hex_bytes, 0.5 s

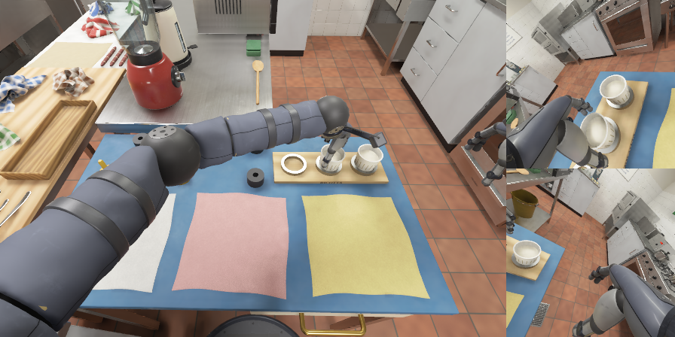R 500 405 335, 0 100 0, 26 0 96, 86, tips 15 -4 125, 24 97 126, 6 97 125, -10 40 66, -21 39 60. L 225 504 451, 0 100 0, -59 0 -81, 84, tips 15 2 125, 24 -96 126, 6 -97 126, -10 -40 66, -21 -39 59. Base. Head 0 52. Camera 1437, 0 79 62, 100 0 0

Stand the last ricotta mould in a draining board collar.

7FC8018028008008001B98008008008008008008008008008008008008008008006E689C5B68028017C5212800800800800800800800800800800800800800800800800800800800800
